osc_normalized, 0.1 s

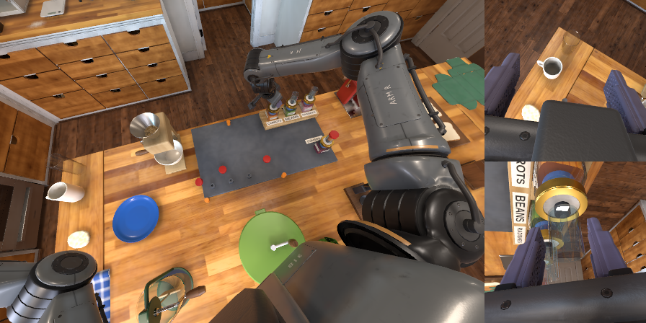R 530 -505 1071, 2 -53 -85, 100 4 0, 47. L 685 472 1423, 71 0 -70, 0 -100 0, 94. Base. Head -39 69. Camera 203 -35 1689, 28 -23 -93, -63 -77 0

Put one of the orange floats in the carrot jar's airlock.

[0.001, 0.002, 0.058, 0.000, 0.000, 0.000, 0.01, 0.000, 0.000, 0.000, 0.000, 0.000, 0.000, -1.00, 0.000, 0.000, 0.000, 0.000, 0.000]
